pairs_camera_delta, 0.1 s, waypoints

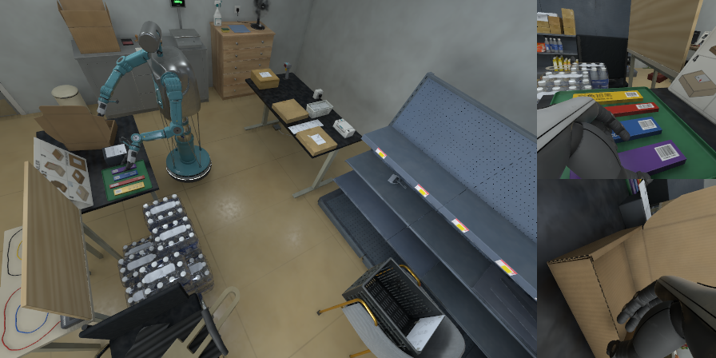R -1340 -478 1723, -68 55 49, 24 79 -56, 24, tips 15 28 125, 21 66 125, 4 66 125. L -1028 -85 1547, -70 67 24, -53 -72 44, 32, tips 15 -15 125, 15 -79 125, 6 -43 75. Base. Camera 2104, 16 -60 -78

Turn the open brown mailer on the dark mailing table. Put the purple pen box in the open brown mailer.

R: position x=-3 y=+13 z=+16 rotation rx=-0.3 ry=+0.8 rz=+0.4 grip=-11 thumb thumb_x=+0 thumb_y=+4 thumb_z=+0 index index_x=+0 index_y=-7 index_z=+0 middle middle_x=+0 middle_y=-7 middle_z=+0 | L: position x=-2 y=+8 z=+10 rotation rx=+0.1 ry=-0.2 rz=+0.1 grip=+1 thumb thumb_x=+0 thumb_y=+1 thumb_z=+0 index index_x=+0 index_y=+0 index_z=+0 middle middle_x=+0 middle_y=-1 middle_z=-1 | base forward=+0 left=+0 turn_left=+0.0
